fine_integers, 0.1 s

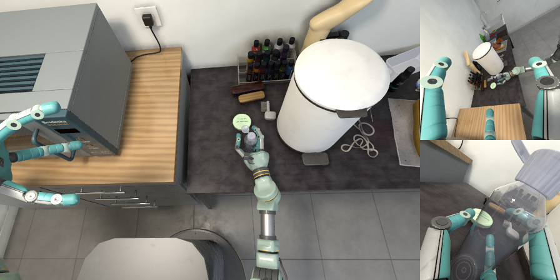R 592 -297 64, 98 20 -3, 20 -98 0, 62, tips 0 -39 149, 34 20 148, -34 20 148. L 345 53 571, 28 -90 -33, -96 -26 -8, 142, tips 0 82 147, 71 -41 147, -71 -41 147. Camera 205 -222 911, 40 9 -91, 0 -100 -10
59239,-29680,6436,-21530,-2206,-20866,6236,0,-3924,14861,3396,1952,14834,-3392,1951,14835,34459,5291,57093,16675,-13471,12546,14210,0,8202,14656,7111,-4104,14652,-7110,-4105,14652

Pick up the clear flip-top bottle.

59210,-29697,6455,-21531,-2205,-20866,4625,0,-2936,15011,2556,1456,14830,-2551,1456,14831,34464,5293,57091,16666,-13482,12561,14210,0,8202,14656,7111,-4104,14652,-7110,-4105,14652
